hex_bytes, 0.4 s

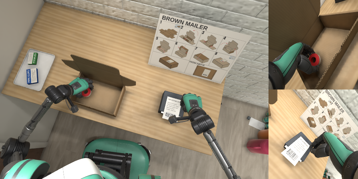R 230 881 155, 0 100 0, 2 0 100, 0, tips 14 42 123, 22 51 126, 4 49 125, -13 50 122, -27 53 109. L -254 986 246, 0 100 -1, -72 -1 -70, 46, tips 15 -14 124, 21 -74 126, 4 -76 125, -12 -75 121, -28 -71 109. Base. Camera 1874, 0 97 25, 100 0 0

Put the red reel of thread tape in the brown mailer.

800800800800800800FFF8008008008008008008008008008008008008008008007FE8018AE7F07EF81BAC3800800800800800800800800800800800800800800800800800800
